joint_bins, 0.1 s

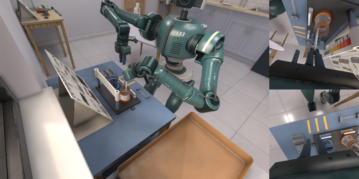R joints 114 51 -107 130 -77 82 -99, 335 -174 146, 0 0 -100, 9 100 0, 22. L joints 62 29 -52 102 94 -78 -32, 440 -6 171, -6 -71 -70, 100 -9 0, 7. Torso joints 383. Base. Camera 818 429 599, -53 -52 -67, -74 67 7

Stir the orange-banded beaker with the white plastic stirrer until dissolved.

128 128 128 128 128 128 128 52 130 125 128 117 129 126 120 0 128 128 128 128
